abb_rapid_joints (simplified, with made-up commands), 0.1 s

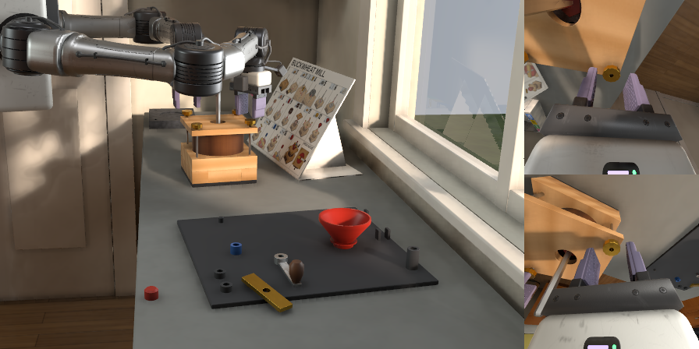R joints 85 36 -83 93 86 -94 26, 565 -175 190, 0 0 -100, 50 -86 0, 44. L joints 88 15 -89 105 88 -91 -2, 438 -26 189, 0 0 -100, -100 4 0, 44. Torso joints 351. Base. Camera -18 -1810 563, 34 89 -30, 94 -35 2
T_ROB_R: MoveAbsJ [84.6,35.9,-82.9,93.0,85.9,-94.2,26.4], v10, fine, tool0;
T_ROB_R: g_MoveTo 43.6;
T_ROB_L: MoveAbsJ [88.1,14.9,-88.9,105.4,88.2,-91.0,-2.0], v10, fine, tool0;
T_ROB_L: g_MoveTo 43.7;
Set_torso [350.6];
Set_base [0.0,0.0,0.0];

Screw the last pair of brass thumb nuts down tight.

T_ROB_R: MoveAbsJ [84.4,35.8,-83.0,92.7,85.7,-94.1,5.2], v30, fine, tool0;
T_ROB_L: MoveAbsJ [87.4,14.8,-88.2,105.4,87.8,-91.8,26.0], v30, fine, tool0;
Set_base [0.1,0.0,0.0];
